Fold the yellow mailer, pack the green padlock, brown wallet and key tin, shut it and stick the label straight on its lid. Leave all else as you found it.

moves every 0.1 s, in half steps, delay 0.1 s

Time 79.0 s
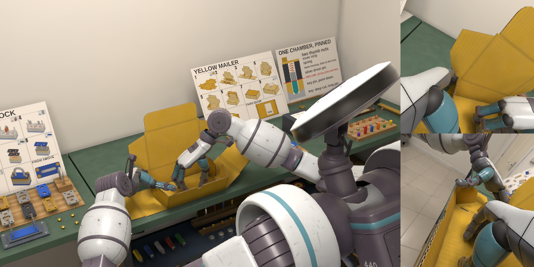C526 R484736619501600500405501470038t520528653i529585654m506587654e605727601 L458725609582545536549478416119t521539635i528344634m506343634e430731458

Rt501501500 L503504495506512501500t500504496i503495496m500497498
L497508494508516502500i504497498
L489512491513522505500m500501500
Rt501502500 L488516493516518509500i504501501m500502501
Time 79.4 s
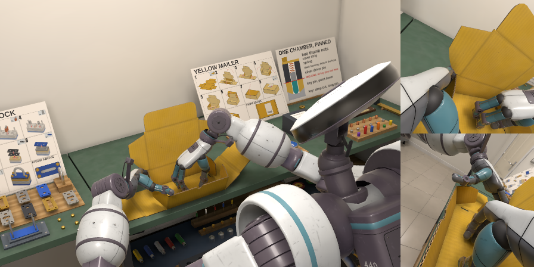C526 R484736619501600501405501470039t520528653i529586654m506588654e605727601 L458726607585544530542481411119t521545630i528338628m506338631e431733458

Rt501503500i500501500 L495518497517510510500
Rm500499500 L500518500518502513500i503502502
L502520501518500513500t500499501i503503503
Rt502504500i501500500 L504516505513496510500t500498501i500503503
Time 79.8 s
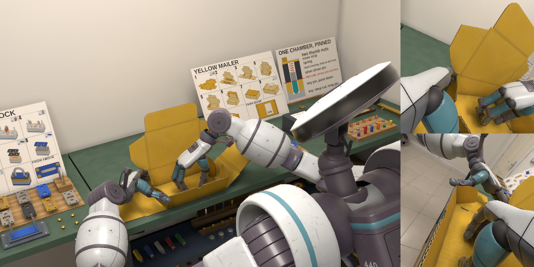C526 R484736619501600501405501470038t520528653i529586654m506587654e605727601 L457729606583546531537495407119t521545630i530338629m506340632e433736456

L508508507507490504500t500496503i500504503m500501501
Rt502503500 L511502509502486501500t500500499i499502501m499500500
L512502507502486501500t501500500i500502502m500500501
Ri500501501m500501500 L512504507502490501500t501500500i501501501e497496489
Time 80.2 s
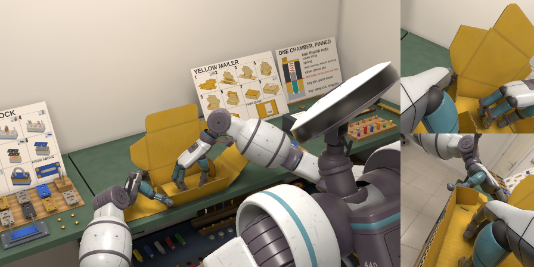C526 R484736619501600501405501470038t520527653i530585654m506587654e605727601 L457730607580546538543499410119t519544630i529341631m506341632e435738453

Rt501503500 Lt502499501i502499500e497496494
L506504506499496502500t502497502i501501500m500501500
Lt502495504i501502501m500502500
Rt502503500 Lm500502501
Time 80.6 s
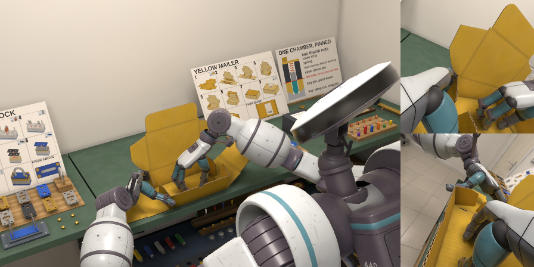C526 R484736619501600501405501469039t520526653i530584654m506588654e605727601 L458730607579546540545499411119t520545629i529342631m506341633e434738452

Ri500503500 Lt502494505i501503502m500502501
L503502506t502492506i501504503m500502501
Rt501502500 L501500505499496502500
Rt501503500 L500500507497496501500t502496504i501500501m499500500
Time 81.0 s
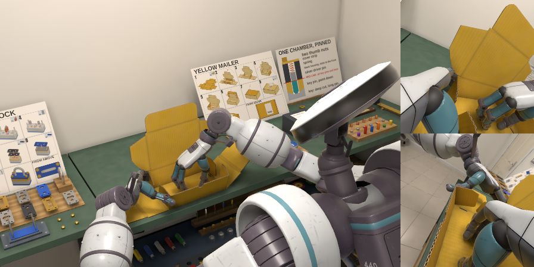C526 R484736619501600501405501469040t520526653i530585654m506588654e605727601 L458730607579546540545499411119t519543631i528345633m506343634e434737452

Rt502505499i500501500m500499500 L502500508
Rt502506499i500500501 L499500509t502497502i501500500m500500501
Rt502507499 Lt503496503
Rt502509499i500498500m500499500 L500500507499496502500
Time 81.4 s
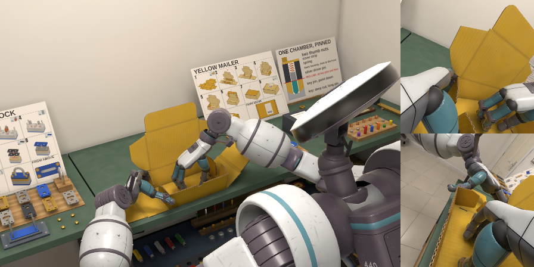C526 R484736619501600501405501470039t520527653i530585654m506587654e605727601 L457730608579546539545498411119t518542632i528345634m505343634e434737453

R500520500t501507500i500499500 L499498506497496501500t503495504i502502502m500501501
Rt501505500i500501500 L498498508t503494505m500502501
Rt501503500m500501500 L498498508t504493505i502503502m500503501
Rt501502500i500501500 L498496508t504492505i501503502m500503502
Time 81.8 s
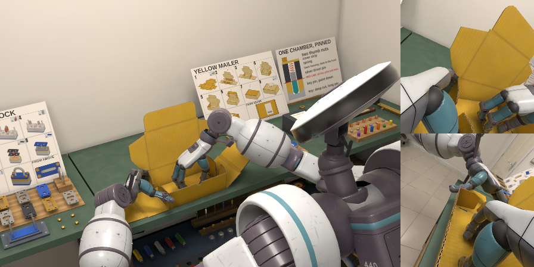C526 R484736619501600501405501470037t520528653i530585654m506586654e605727601 L457729608580546539546497411119t517540633i528347635m506345635e433736454

Ri500502500 L498496508498496499500
Rt501501500 Lt504494505i502502502
Lt504496503m500501501
Ri500502501 Lt505499501i502499500m500500501
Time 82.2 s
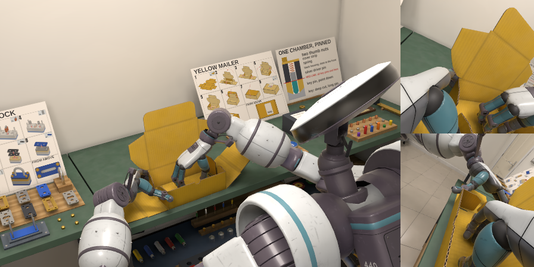C526 R484736619501600501405501470038t520528653i530585654m506587654e605727601 L456729609580546539546496411119t517535637i528350637m506347637e433736454

Rt501502500
Rt501503500i500501501 Li501499500
hold
Rt501502500i500502500
Lt504497502i501501501m500501501
L502500504499498502500t504497503i501502501
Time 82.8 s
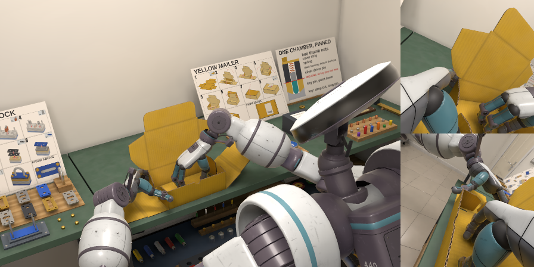C526 R484736619501600501405501470038t520528653i530585654m506587654e605727601 L456729609580546539546496411119t517536636i528349637m506347638e433736454

hold
Rt501503500 Lt504498502i502501501
Ri500501501 Lt504499501
hold
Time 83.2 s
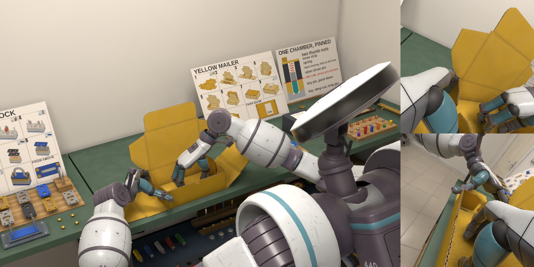C526 R484736619501600501405501470038t520528653i530585654m506587654e605727601 L456729609580546539546496411119t517535637i528349638m506348639e433736454

L505500503t502499500i501500500
L509502501497500501500t500499500i500501500
Rt501503500i500502500 L509498501494500499500t500500499i500500499
Rt501502500 L508494502487498495500
Ri500503500 L509492505485494494500
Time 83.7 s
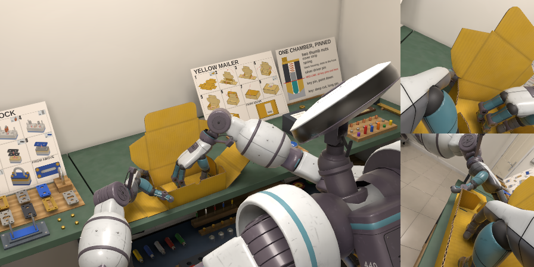C526 R484736619501600501405501470038t520528653i530585654m506587654e605727601 L457728608580546538546493411119t514536636i527348637m506348639e433736454

L509492508485490494500t503499501
L514494508488486498500t505499502
Rt501504500i500501501 L516496509491484499500t508498502i500501501
Rt502507499i500500501m500499500 L516500512495484501500t510498503i500501502
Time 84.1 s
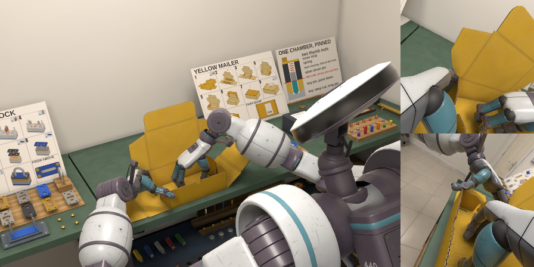C526 R484736619501600501405501469041t520525653i530585653m506587654e605727601 L458727608580546539551485415119t510536635i528348636m506348639e432733455

Rt502509499 L516502512496484502500t512497503
L513502510498486503500t513497503i500501501
Rt502507500i500504501 L509504508501490503500t514496503
Rt503506500i500505501m500501501 L507506508t515496503
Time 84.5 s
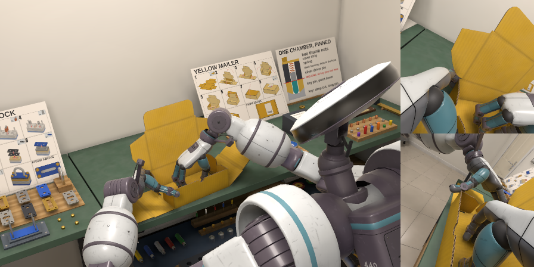C526 R484736619501600501405501469038t519525653i530581653m506586654e605727601 L460727609576547544556486419119t513537635i528349638m506348639e432733454

Rt503505500i500505501 Lt512495504i501501500
Rt503504500 L505506507497494501500t509494504
hold
Rt503503500m500501500 Lt500497502
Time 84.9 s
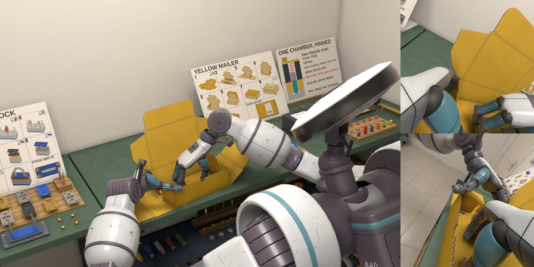C526 R484736619501600501405501469039t518526653i530584654m506587654e605727601 L460727610575547546558486420119t527534638i527349637m506348639e432734454

Lt499498502
Lt497499501
Lt495500500
Lt494500500
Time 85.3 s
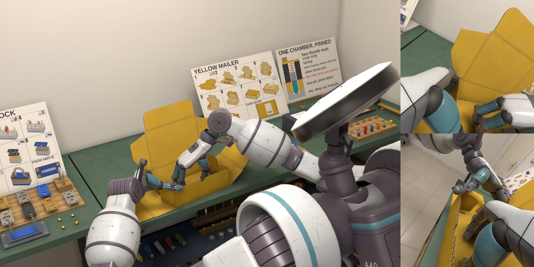C526 R484736619501600501405501469039t518526653i530584654m506588654e605727601 L460727610575548546559485420119t527533639i528349637m506348639e432734454

Ri500504500 L503506502502502501500t492500500
L504504500502504501500t491500500i501502501
L506506501502506501500t489499499i502502501
Ri500502501 L506506501502508501500t489499498
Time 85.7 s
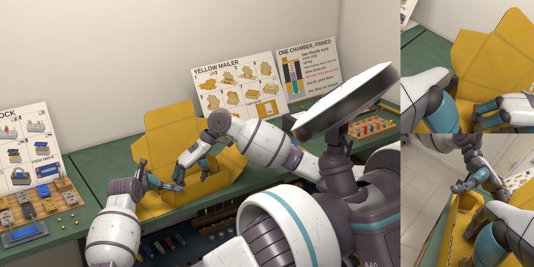C526 R484736619501600501405501469041t518526653i530586654m506587654e605727601 L461726610575547546558485420119t523535638i527349637m506348639e432734454

Ri500501501 Lt489498499
Rt503505500 Lt489498499i503503502m500500499
Rt503505500 Lt490497500
Rt503504500 L503508502502506504500t490497500
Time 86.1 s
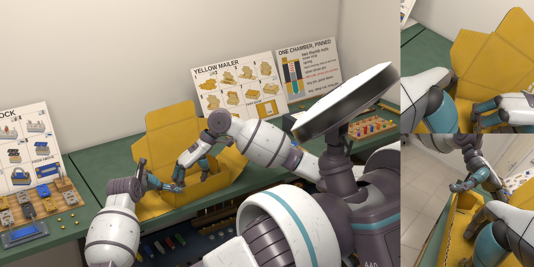C526 R484736619501600501405501469041t518525653i530586654m506588654e605727601 L461726609576547545557484420119t519536636i527348636m506347638e432734454

Li504504503
Lt491497501
Lt491496501m500501501
R498514499t503503500i500502500 Li504504503
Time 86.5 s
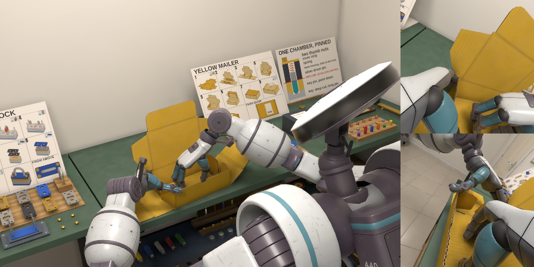C526 R484736619501600501405501469041t518525653i530586654m506588654e605727601 L462726609576547544557483420119t517536636i527348637m506347638e431733454

R498496499
R500468504 Li504504503
R506430517t501502500i500502500
R517404531 Lt492495502
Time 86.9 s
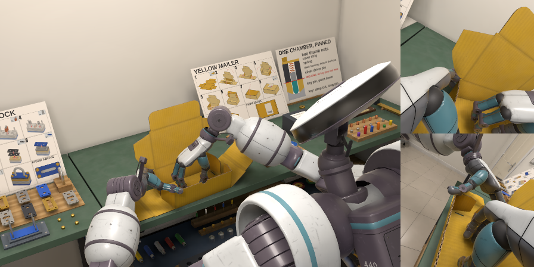C526 R484732619500600500405500469039t521528653i530587654m506588654e605726601 L462726609577547543556483419119t516536635i531351639m506348638e431733455

R527400538 Lt493495502i500501500
R540410546 Lt493495502i499501500
R557430553 Lt493495502i498501500
R574450563495498504500
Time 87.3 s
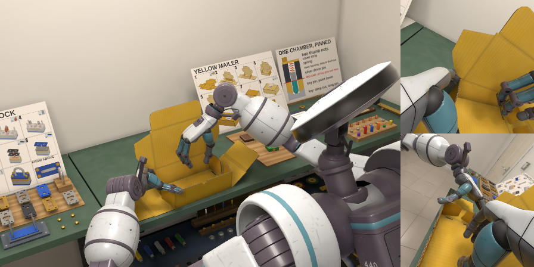C526 R491713627500600500405500470040t521528653i530589654m506588654e605716606 L462726609577548543555484418119t516536636i531351639m506348638e431733455

R586468568489492519500 Lt493495502i498500500
R593478572483490534500 Lt494495502i498500500
R597484572480488539500
R597488572479486541500 Li498500500
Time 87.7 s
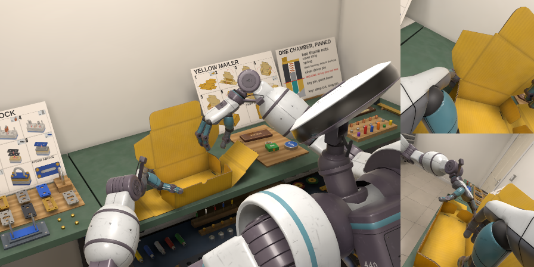C526 R508706640484598492408482465040t521528653i530589654m506588654e616716608 L462726609577548542555484418119t516535637i529350638m506348638e431733455

R595490571479486541500 L499512502
R595496571479492541500 Li499500500
R596504566481502542500 Li500500499
R594524561483514541500e562556464 Lt494495501
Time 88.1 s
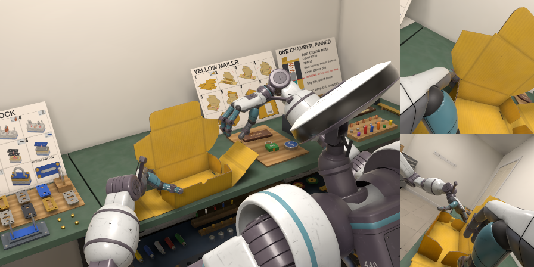C526 R526703653458588478420452463040t521528653i530589654m506588654e627723605 L462726609577548542555484418119t517535637i527349638m506348638e431733455

R587554550483520541500e566578445 L499512502
R575580538486522540500
R554604526490520533500 Lt495495502i501500500
R523604513494510522500
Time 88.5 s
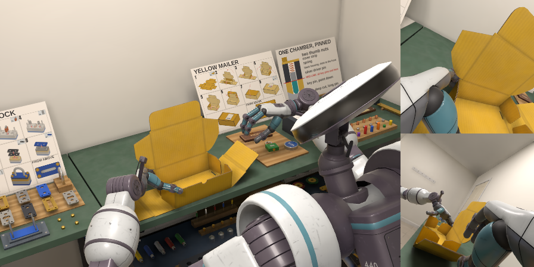C526 R542713662432570477434428479040t521528653i530589654m506588654e639737595 L462726609577548542555483418119t516535636i527349637m506348638e431733455

R477590492497490510500
R447560479499476502500 Li501501501
R447524479500478500500 Lt495495503
R500506504500500500500 L498504503500500500500
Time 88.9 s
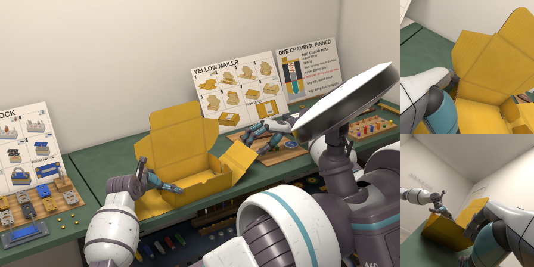C526 R541725660428564474440423478040t521528653i530589654m506588654e637745589 L462726609577548542555484418119t517534636i528349637m506347638e431733455

hold
L499504502502500501500t495496501
hold
Lt498498500
hold
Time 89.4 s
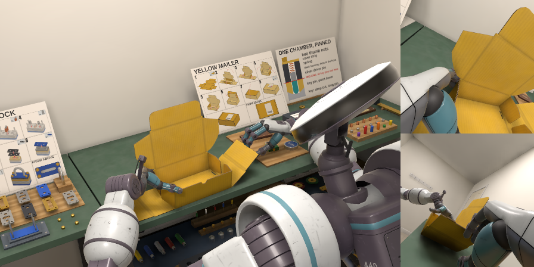C526 R541725661427564474440423478040t521528653i530589654m506588654e636745589 L462725609577548542555482418119t515533637i528349637m506347638e431733456

Re524488507 Lt498499501
Re548474513 Lt498499501
Re561462519 Lt498499500
R500500500500500500500e561460519 Lt498499500
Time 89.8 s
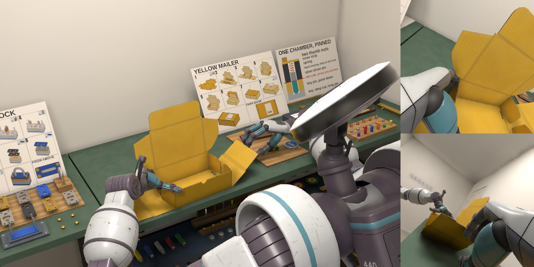C526 R540726661428564474440423478040t521528653i530589654m506588654e641743590 L462725609577548542555482418119t516534637i528349637m506348638e431733455

Re556458518 L500504500i500500501
Re552456518
Re547454518 Lt498499500
Re546452517 Lt499499500
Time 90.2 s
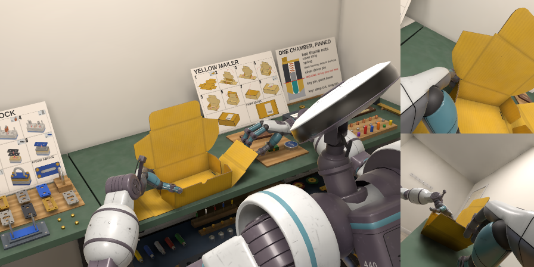C526 R540726661428564474440423478040t521528653i530589654m506588654e652734594 L462725609577548542555483418119t516534637i528349638m506348638e431733455

Re540450518 Li500501500
Re538450517 Lt499499501
Re532452516 Li500501500
hold
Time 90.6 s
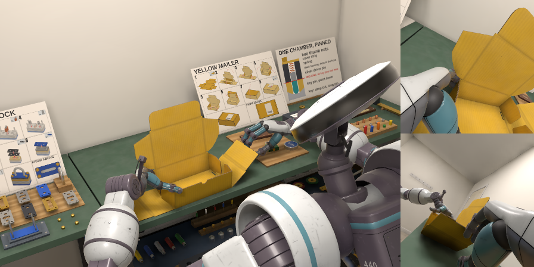C526 R540726661428564474440423478040t521528653i530589654m506588654e660725598 L462726609577548542555483418119t517535636i528349637m506348638e431733455

hold
R500502500 Li500501500
hold
hold
R499506490501496498500 L500506500
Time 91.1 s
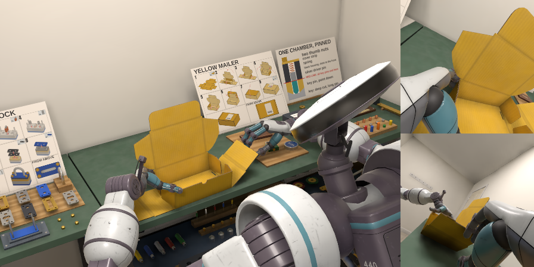C526 R541726661427564474440423478040t521528653i530589654m506588654e662721599 L462726609577548542555483418119t517535636i528349637m506348638e431733455

R499512478499494497500 L500508500
R495516472499492497500 Lt499499501
R491514472498490499500
R474484473500490500500e488492509 Lt498498501
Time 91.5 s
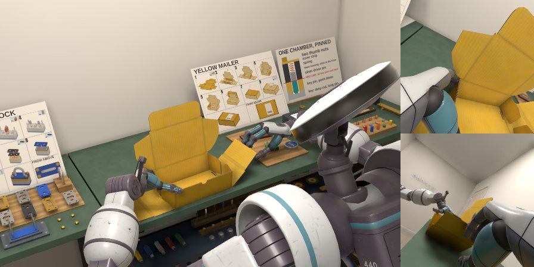C526 R540728658429565472440424476040t521528653i530589654m506588654e663722598 L462726609577548542555483418119t518536636i528349637m506348638e431733455

R458456473500490500500e478482518 L499506502
R447436472500490500500e468478523 Lt498497501
R443440470500490500500e462482522 Lt498496501
R437454469500490500500e460488518
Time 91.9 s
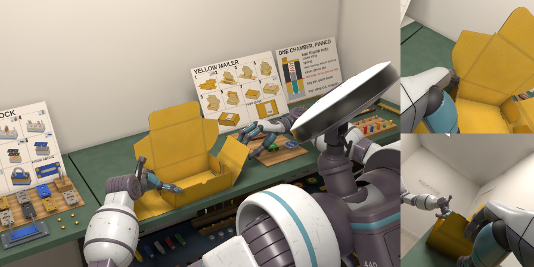C526 R533721652431565467442424472040t521528653i530589654m506588654e659719601 L462726609577548542555483418119t518536636i528349637m506348638e431733455

R432468466500492500500m499501500
R430482462498492499500 Lt498496502
R435484465500494500500 Li499501501
R456490477500496500500 Lt502502500i501497499
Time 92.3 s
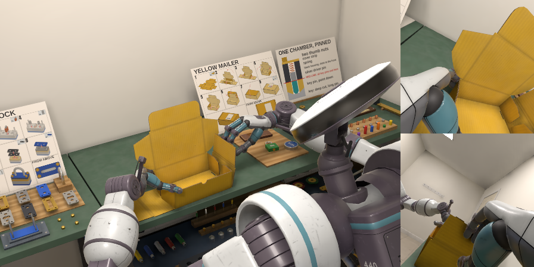C526 R521714645434565462443424469040t521528653i530589654m506588654e650718604 L462726609577548541555483418119t519535636i528349637m506348638e431733455

Lt502500501i501499500
Lt502499501m500501500
Ri500500501 Lt501499500
Lt500499501m500501502
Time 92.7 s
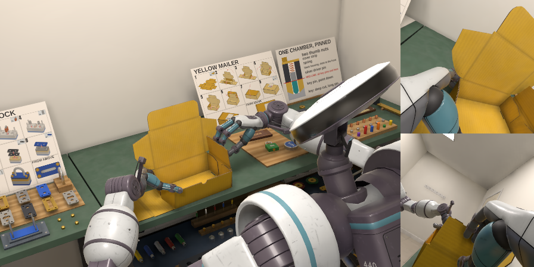C526 R515712642435565461444424468040t521528653i530588654m505588654e646719605 L462726609577548542555483418119t521537636i529347637m506348638e431733455

L502502501t499500500i501500500m500501501
hold
R501500498i500501500 Lt499500500
hold
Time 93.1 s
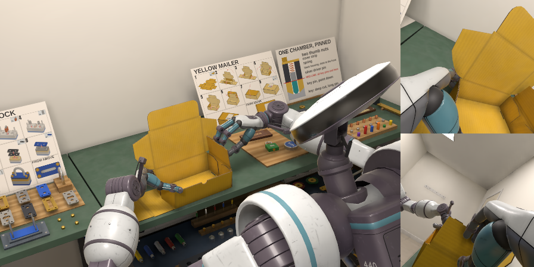C526 R515712642434565461444424468040t521528653i530588655m505588654e646719605 L462727609577548542555483418119t522537635i530347636m506348639e431733455

Lt499500500
hold
R500500500
hold
Lt499498502i500501501m500501501
L499502502502500501500t499495503i500503502m500503501
Ri500502500 Lt499494504i500504503
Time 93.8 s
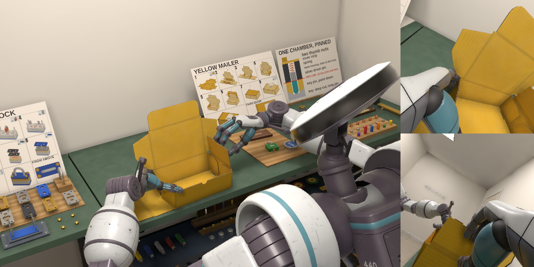C526 R515712642434565461444424468040t521528653i530588655m505588654e646719605 L462727609577548542555483418119t522537636i530347637m506348639e431733455

L501504503503500502500m500503501
L501504503t499495503
Li500502501
Lt498496503
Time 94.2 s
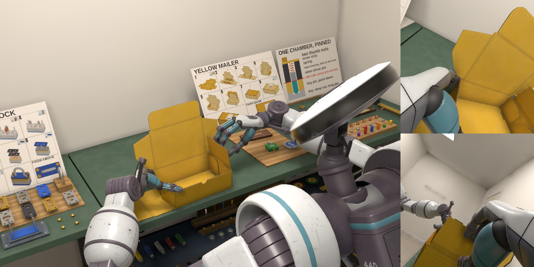C526 R515712642434565461444424468040t521528653i530589655m505588654e646719605 L461726610577548542555484418119t524535638i530350639m506350640e431733455

hold
Ri501501499 Lm500502501
Li500502501
hold
Lm500502501
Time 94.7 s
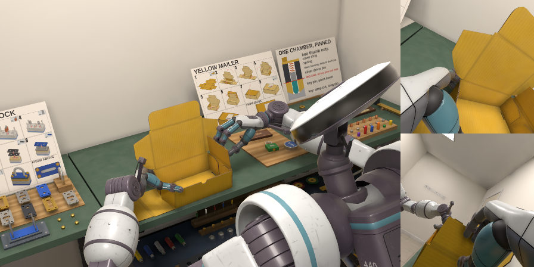C526 R515712642434565461444424468040t521528653i531589654m505588654e646719605 L461726610577548542555484418119t524534639i530351639m506350640e431733455

Ri500500501
Ri499500501
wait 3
R488508493e497498501
R476516486e491504499
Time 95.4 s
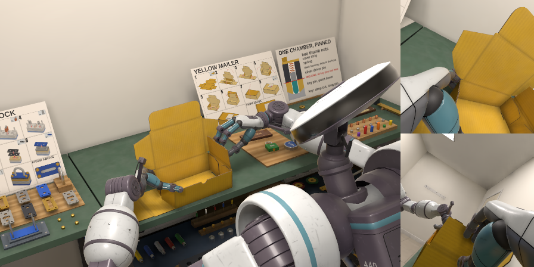C526 R515712642434565461444424468040t521528653i530588654m505588654e646719605 L461726610577548542555484418119t524534639i530351639m506351640e431733455

R472530484e486512497
R477542487e488520493
R488542493e493518492
R495540497i500499500e497516494
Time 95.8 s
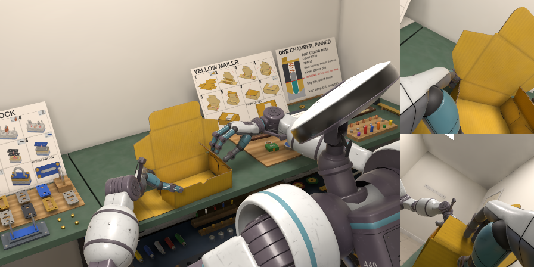C526 R511718639434565461444424468041t521528653i530590655m505589654e644720604 L461726610577548542555484418119t524534639i529351639m506351640e431733455

R499536502m501499500e499512495 Lt497497502
R499538502
R499534502m501496500
R500532500m500495499 Lt497497502m500502501
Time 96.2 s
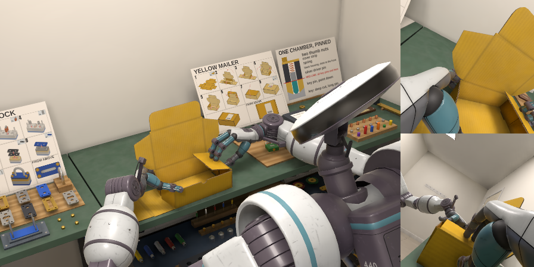C526 R510724639434564461444423468042t521528653i530589655m506592655e644723603 L461726610577548542555484418119t524533640i529351639m506351640e431733455

R498530499m500494499
R497528498502500497500t500502500i500499500m500497499
R497522498509500484500t501504499i500497499 Li500502501
R495512497517500470500t501507499i500494499m500496499 L501506503t497497501m500502501
